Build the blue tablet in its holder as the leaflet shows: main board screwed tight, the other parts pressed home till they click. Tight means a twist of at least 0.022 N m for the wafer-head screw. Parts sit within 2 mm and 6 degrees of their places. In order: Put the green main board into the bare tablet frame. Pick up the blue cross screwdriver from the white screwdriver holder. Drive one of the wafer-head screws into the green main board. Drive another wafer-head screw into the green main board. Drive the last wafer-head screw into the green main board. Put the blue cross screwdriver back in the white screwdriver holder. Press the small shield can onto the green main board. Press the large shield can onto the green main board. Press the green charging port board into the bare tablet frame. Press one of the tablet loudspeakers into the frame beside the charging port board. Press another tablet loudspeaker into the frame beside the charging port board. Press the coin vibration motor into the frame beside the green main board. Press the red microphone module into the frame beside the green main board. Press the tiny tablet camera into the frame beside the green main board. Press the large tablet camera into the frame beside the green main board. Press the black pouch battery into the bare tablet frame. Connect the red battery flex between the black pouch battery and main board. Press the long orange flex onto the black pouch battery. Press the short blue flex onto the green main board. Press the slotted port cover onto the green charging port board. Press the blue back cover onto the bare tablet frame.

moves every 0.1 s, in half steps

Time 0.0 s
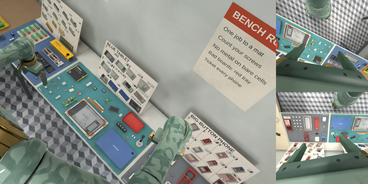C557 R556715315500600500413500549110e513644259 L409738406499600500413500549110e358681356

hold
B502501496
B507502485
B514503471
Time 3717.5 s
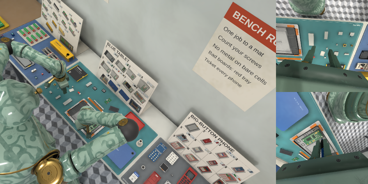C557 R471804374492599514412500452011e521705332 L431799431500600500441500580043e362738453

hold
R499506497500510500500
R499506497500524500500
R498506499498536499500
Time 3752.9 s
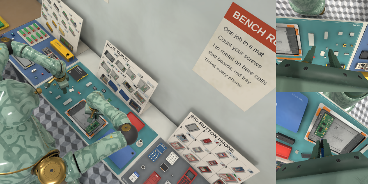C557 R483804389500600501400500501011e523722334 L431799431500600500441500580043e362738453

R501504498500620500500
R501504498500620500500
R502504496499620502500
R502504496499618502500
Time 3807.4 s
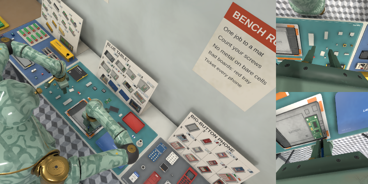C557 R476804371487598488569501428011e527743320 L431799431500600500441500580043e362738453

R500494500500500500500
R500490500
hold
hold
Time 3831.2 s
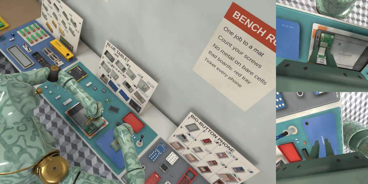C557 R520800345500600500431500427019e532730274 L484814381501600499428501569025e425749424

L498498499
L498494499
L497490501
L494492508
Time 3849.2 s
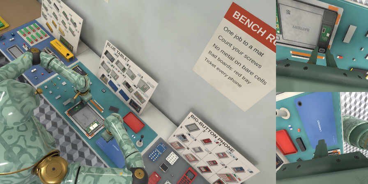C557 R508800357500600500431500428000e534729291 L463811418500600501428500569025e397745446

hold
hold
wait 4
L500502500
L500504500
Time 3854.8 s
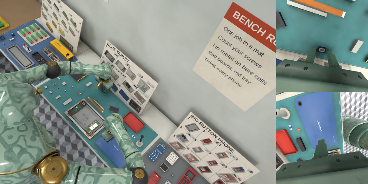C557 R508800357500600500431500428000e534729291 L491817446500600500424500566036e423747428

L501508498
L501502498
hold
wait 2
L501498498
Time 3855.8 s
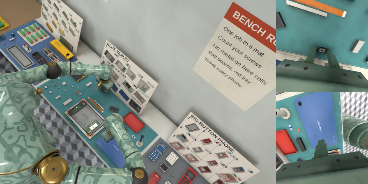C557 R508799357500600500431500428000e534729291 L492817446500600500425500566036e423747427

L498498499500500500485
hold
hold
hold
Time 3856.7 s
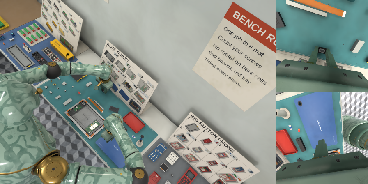C557 R508800357500600500431500428000e534729291 L492817446500600500425500566025e423747427

L498486499
L491466492
L478452480
L455456457
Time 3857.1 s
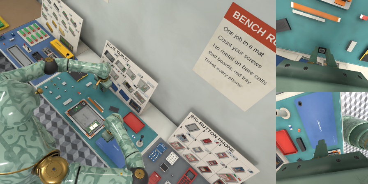C557 R508800357500600500431500428000e534729291 L489810443501600501425500566025e419745432

L434470435
L422486423499502502500
L417496419
L416502417497502503500
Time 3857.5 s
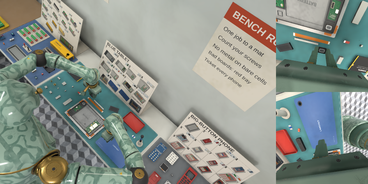C557 R508800357500600500431500428000e534729291 L476807430501600501426500567025e404744443

L417502419497504503500
L417500419
L419500420
L421506421499502502500
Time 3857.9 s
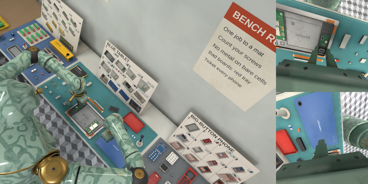C557 R508799357500600500431500428000e534729291 L457807411501600501427500568025e395743447

L425512425
L444520444
L467526466
L485520485
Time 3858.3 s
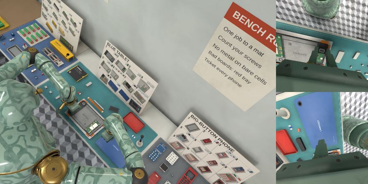C557 R508800357500600500431500428000e534729291 L447812401500600500427500569025e393746448

hold
hold
L500500500500502500500
hold
hold
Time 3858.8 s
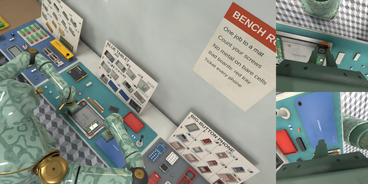C557 R508799357500600500431500428000e534729291 L447812401500600500428500569025e393746447

hold
L500500500
L500504500
L501504498
L501504498500500500514
L500502500500500500506
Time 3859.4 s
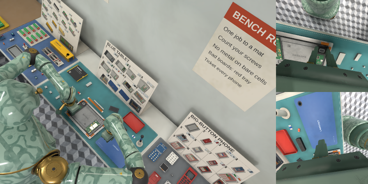C557 R508800357500600500431500428000e534729291 L447813401500600500428500569026e393747447

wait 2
L498500499
L498498499
L497496501
L492496508
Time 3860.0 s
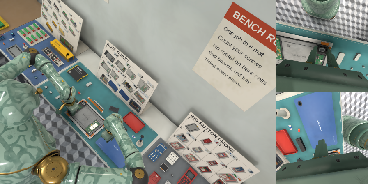C557 R508800357500600500431500428000e534729291 L447813401500600500428500569031e393747447

L486498513
L482500516
L483500515
L490502509
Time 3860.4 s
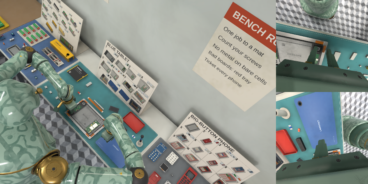C557 R508799357500600500431500428000e534729291 L444813404500600500428500569031e388746449

L497504503
L500506500
L501506498
hold
hold
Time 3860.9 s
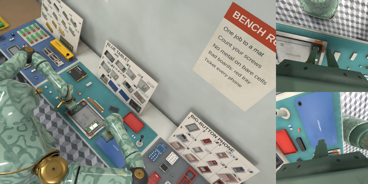C557 R508799357500600500431500428000e534729291 L444814404500600500428500569031e388747449

hold
L498498499
L497488501500502500487
L489474511500510500500
L477466523500522500500
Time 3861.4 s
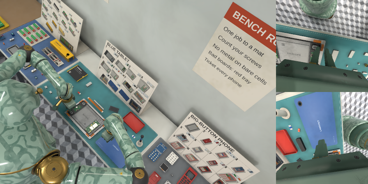C557 R508800357500600500431500428000e534729291 L442810406500600500431500573018e386745450

L466472533500548500500
L461486540500574500500
L461496540500588500500
L464498539500592500500
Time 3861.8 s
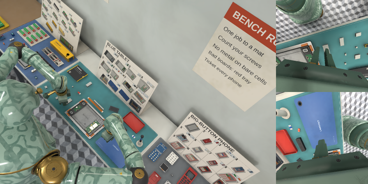C557 R508799357500600500431500428000e534729291 L435807413501600500470500595018e375743452

L463500536500592500500
L464500539500590500500
L464500539499590502500
L464498539500590500500
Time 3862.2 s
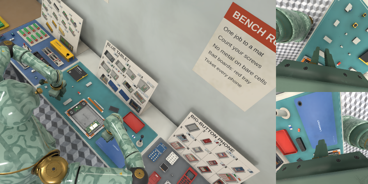C557 R508799357500600500431500428000e534729291 L427807422500600499543501590018e363743452

L462500538500592500500
L463500536500592500500
L465500537500590500500
L464500539501590498500
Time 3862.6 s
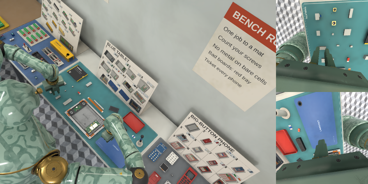C557 R508800357500600500431500428000e534729291 L419808431500600499589500545018e351742451

L462500538501592498500
L462498538502592501500
L465498537502590501500
L464500539500590500500
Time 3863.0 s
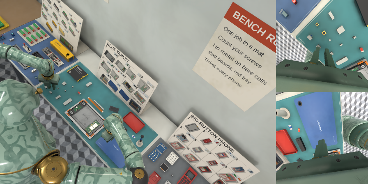C557 R508800357500600500431500428000e534729291 L411807439500600500598500480018e342740448

L461504540499590497500
L462508538501584498500
L469516532500560500500
L476520525500534500500
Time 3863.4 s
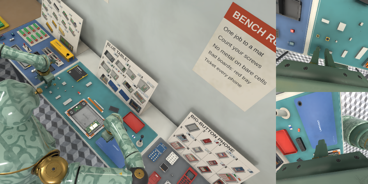C557 R508799357500600500431500428000e534729291 L405809446500600500577500437018e334739445

L487514514500514500500
hold
hold
hold
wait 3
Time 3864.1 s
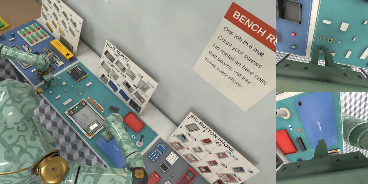C557 R508799357500600500431500428000e534729291 L403811448500600500573500432018e333739445

L497512501500502500500
L495524502
L496522500500502500500
L498512499
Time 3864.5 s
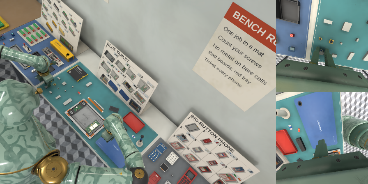C557 R508799357500600500431500428000e534729291 L402814448500600500573500431018e333740445

L500508500
L500508500
L500508500
L500508500
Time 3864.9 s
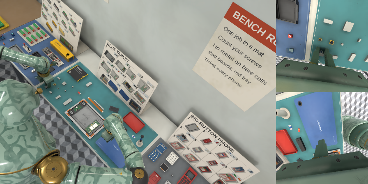C557 R508799357500600500431500428000e534729291 L402817448500600500572500431018e333741445

L498508499
L498506499
hold
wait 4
L498500499
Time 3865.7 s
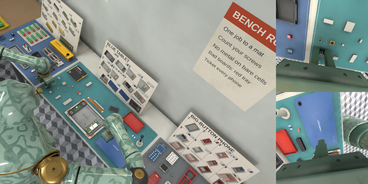C557 R508800357500600500431500428000e534729291 L402818448500600500572500431018e334741444

L498498499500500500495
hold
hold
hold
L500500500500500500496
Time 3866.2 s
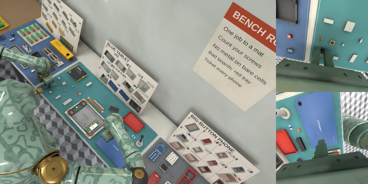C557 R508799357500600500431500428000e534729291 L402818448500600500572500431013e333741444

hold
hold
hold
L502494501
L505490504
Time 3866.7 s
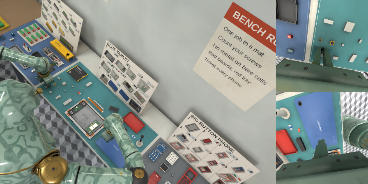C557 R508799357500600500431500428000e534729291 L403817448500600500572500431010e333741444

L511492511
L515498515
L512504512
L506506507
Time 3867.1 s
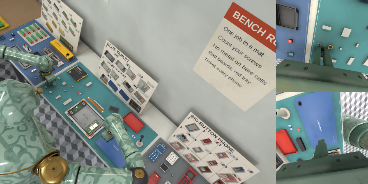C557 R508800357500600500431500428000e534729291 L405817451500600500572500431010e336742445

L502504501
hold
hold
hold
L498500499
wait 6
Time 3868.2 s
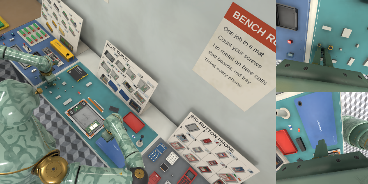C557 R508799357500600500431500428000e534729291 L405818451500600500572500431010e336742445

L500498500500500500510
hold
hold
hold
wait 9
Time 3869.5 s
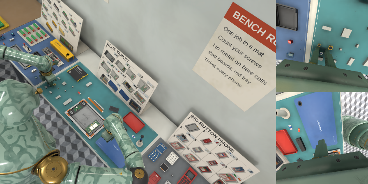C557 R508799357500600500431500428000e534729291 L405817451500600500572500431020e336742445

L496500494
L491500490
L489498489
L491498492
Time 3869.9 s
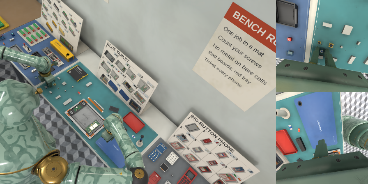C557 R508799357500600500431500428000e534729291 L404817449500600500572500431020e335741445

L493500495
hold
hold
L501498498500500500488
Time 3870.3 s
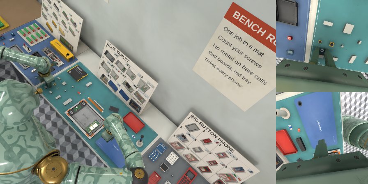C557 R508799357500600500431500428000e534729291 L403817449500600500572500431015e334741445

hold
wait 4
L498496499
L501488498
L509468495
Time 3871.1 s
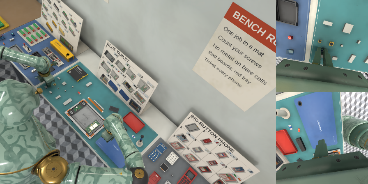C557 R508799357500600500431500428000e534729291 L403816449500600500572500431009e334741445

L521454487
L545456471
L569470455
L582484446
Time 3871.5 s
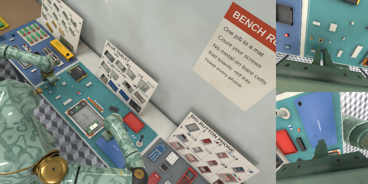C557 R508799357500600500431500428000e534729291 L412808443500600500572500431009e341741448

L586494441
L588498442
L588500442
L588498442
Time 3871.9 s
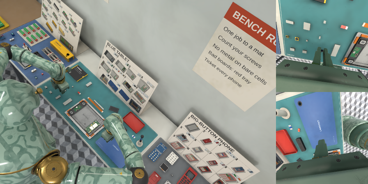C557 R508799357500600500431500428000e534729291 L428808432500600500573500431009e362747451

L586498441
L588498442
L588500442
L588498442
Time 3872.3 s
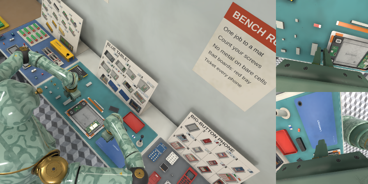C557 R508799357500600500431500428000e534729291 L449808418499600500573500431009e384749449

L587498443501500498500
L587498443
L588498442
L588498442
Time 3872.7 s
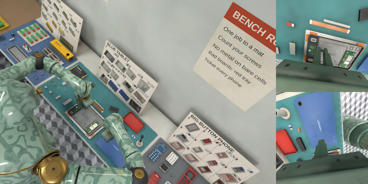C557 R508799357500600500431500428000e534729291 L468808406499600500573500431009e405749441

L587500443
L586506445
L578512448
L557522463
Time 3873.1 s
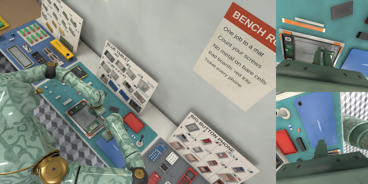C557 R508800357500600500431500428000e534729291 L486809394499600500573500431009e422750427

L533526479
L512520492
hold
L499500502501502498500
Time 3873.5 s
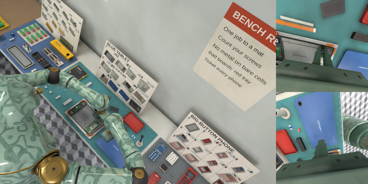C557 R508800357500600500431500428000e534729291 L490813392500600500573500431009e425752423

hold
hold
hold
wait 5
L498504499
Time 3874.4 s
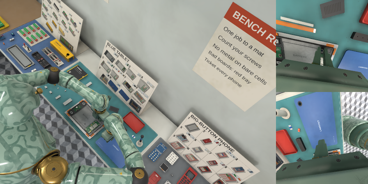C557 R508800357500600500431500428000e534729291 L490813392500600500572500431009e425752423

L496508498
L496508498501498498500
L498506499501498498506
L498502499500500500500
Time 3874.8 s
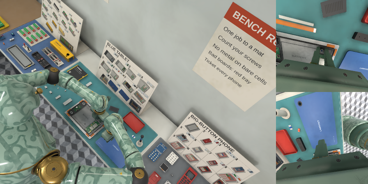C557 R508799357500600500431500428000e534729291 L490815392501600500573500431015e424753423

hold
hold
L500498500
L500492500
L501488498
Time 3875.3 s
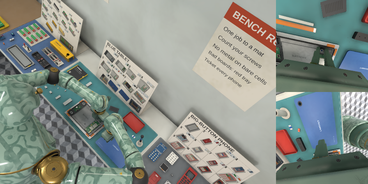C557 R508800357500600500431500428000e534729291 L490814392500600500572500431015e424753423

L504490495
L508496491
L509498489
L507500488
